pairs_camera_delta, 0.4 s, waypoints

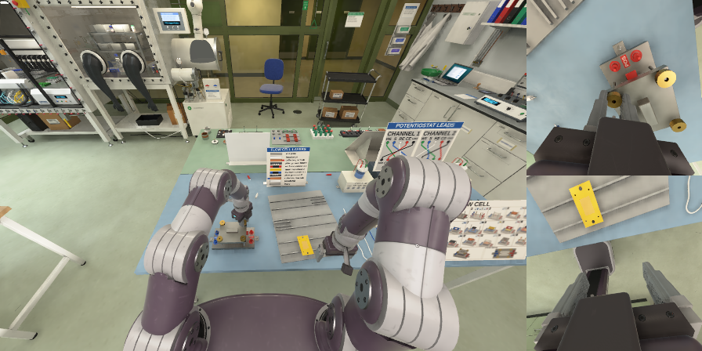R 258 307 661, 0 72 69, 100 -1 1, 94. L -96 229 872, 0 72 69, -59 56 -58, 25. Base. Camera 865, 0 -72 -69

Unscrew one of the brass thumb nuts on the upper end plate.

R: position x=+0 y=+0 z=+0 | L: position x=+0 y=+0 z=+0 rotation rx=+0.1 ry=-39.6 rz=-38.2 grip=-5 | base forward=+0 left=+0 turn_left=+0.0
